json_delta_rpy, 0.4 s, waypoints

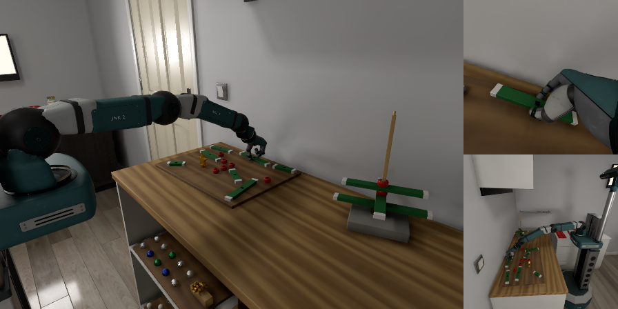R 856 180 847, 8 33 -94, 97 -24 0, 12, tips 15 27 124, 16 64 125, 7 43 70. Base. Camera 26 -726 1322, 57 74 -35, 78 -62 -4

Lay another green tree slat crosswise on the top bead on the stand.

{"arm": {"position": {"x": -1.1, "y": -0.3, "z": -1.4}, "rotation": {"roll": 10.2, "pitch": -2.9, "yaw": -9.9}, "grip": 0.00, "thumb": {"thumb_x": 0.0, "thumb_y": 6.1, "thumb_z": -1.5}, "index": {"index_x": 0.7, "index_y": -5.6, "index_z": -1.6}, "middle": {"middle_x": 0.0, "middle_y": 0.0, "middle_z": -4.7}}}
